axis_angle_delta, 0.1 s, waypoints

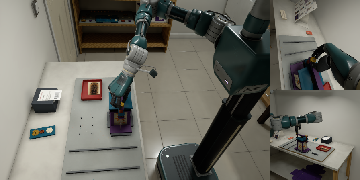R 511 -24 235, 1 1 -100, 76 65 1, 17, tips 13 31 124, 24 62 125, 5 63 125, -10 43 56, -22 42 51. Base. Camera 609 552 916, -18 -68 -71, -98 20 6

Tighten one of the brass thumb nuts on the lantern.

position: 0.1 -0.1 -0.1; rotation: 0.01 0.01 -1.00 4.0; gripper: 0.2; thumb: 0.8 2.4 -0.9; index: -0.2 -1.2 -0.4; middle: 0.0 -1.3 -0.6; ring: 0.0 -0.1 0.0; little: 0.0 0.0 0.0
base: 0.0 0.0 0.0
